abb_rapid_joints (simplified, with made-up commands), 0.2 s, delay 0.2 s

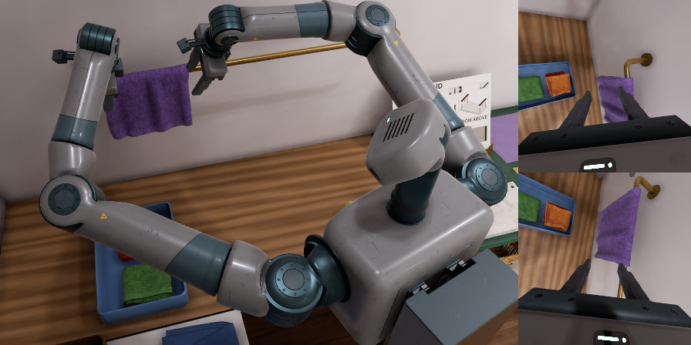R joints 116 4 -91 78 -95 80 -2, 718 110 1341, 54 13 -83, 83 -24 51, 64. L joints 102 43 -71 81 77 -93 -68, 777 333 1340, 51 -3 -86, 83 -24 50, 64. Torso joints 807. Base. Camera -268 512 2099, 58 -36 -73, -52 -85 0
T_ROB_R: MoveAbsJ [116.0,4.3,-91.1,78.3,-95.0,79.8,-2.0], v10, fine, tool0;
T_ROB_R: g_MoveTo 64.5;
T_ROB_L: MoveAbsJ [102.4,42.9,-71.2,81.2,77.1,-92.7,-68.3], v10, fine, tool0;
T_ROB_L: g_MoveTo 64.1;
Set_torso [806.8];
Set_base [0.0,0.0,0.0];

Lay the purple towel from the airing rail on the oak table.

T_ROB_R: MoveAbsJ [114.5,-3.1,-91.1,57.1,-95.8,76.9,-15.7], v500, fine, tool0;
T_ROB_L: MoveAbsJ [104.2,33.2,-72.2,64.2,73.4,-88.1,-75.2], v400, fine, tool0;
